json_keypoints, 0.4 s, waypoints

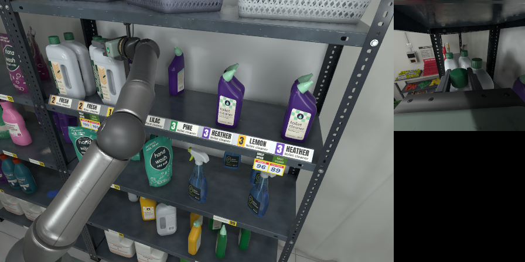R 595 158 1025, 22 98 -2, 98 -22 1, 34. Base. Camera -143 -458 1240, 80 26 -54, 33 -94 3
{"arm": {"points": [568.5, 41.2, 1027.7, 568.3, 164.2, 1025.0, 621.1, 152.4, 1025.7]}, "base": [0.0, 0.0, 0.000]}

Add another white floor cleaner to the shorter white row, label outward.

{"arm": {"points": [574.1, 100.8, 1027.2, 567.1, 222.6, 1025.2, 611.1, 217.1, 1025.5]}}
